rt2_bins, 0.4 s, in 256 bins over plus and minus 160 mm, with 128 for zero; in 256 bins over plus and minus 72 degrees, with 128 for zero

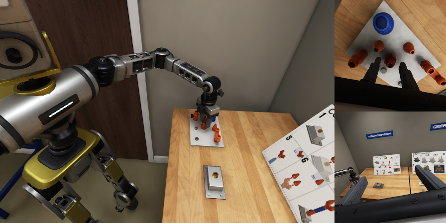R 237 -291 507, 82 56 -10, 57 -82 9, 110. L 426 433 47, 0 0 -100, 79 -61 0, 42. Base. Camera 555 -197 624, -36 68 -64, 89 46 -1

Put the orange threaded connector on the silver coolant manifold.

0 128 128 128 128 128 128 0 128 128 113 128 128 128 157 128 128 128
